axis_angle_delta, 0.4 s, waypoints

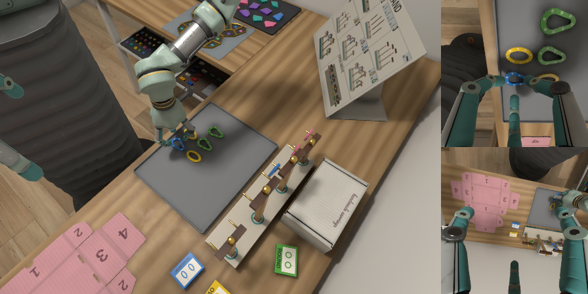R 452 23 436, 0 0 -100, 0 100 0, 142, tips 0 -82 147, 71 41 147, -71 41 147. L 293 269 47, 1 0 -100, 63 77 0, 37, tips 0 27 147, 23 -14 146, -23 -13 147. Base. Camera 742 191 690, -46 23 -86, 50 87 -3

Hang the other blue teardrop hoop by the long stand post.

right position: 0.0 0.0 0.0; rotation: -0.36 0.92 -0.16 0.1
left position: 0.0 0.0 -2.5; rotation: 0.61 0.79 -0.11 0.4; gripper: 3.8; thumb: 0.0 -0.1 0.0; index: 0.1 0.0 0.1; middle: 0.0 0.0 0.0
base: 0.0 0.0 0.0
